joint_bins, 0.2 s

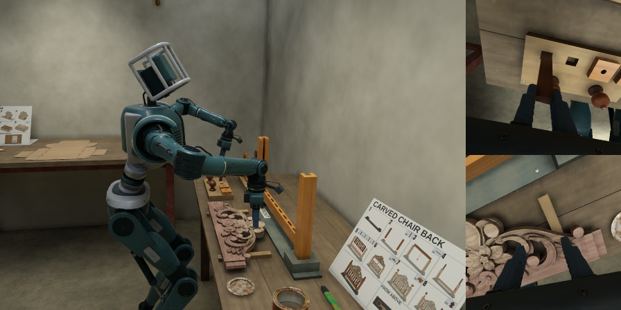R joints 91 75 -105 110 -95 77 47, 400 -370 840, 1 0 -100, -20 -98 0, 50. L joints 105 68 -121 99 -80 86 -153, 387 386 855, -26 0 -97, -2 -100 0, 21. Torso joints 345. Base. Camera 84 -1513 1419, 19 95 -27, 98 -19 2

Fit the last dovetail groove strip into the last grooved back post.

128 128 128 128 128 128 128 116 129 129 129 129 128 130 128 0 128 128 128 128
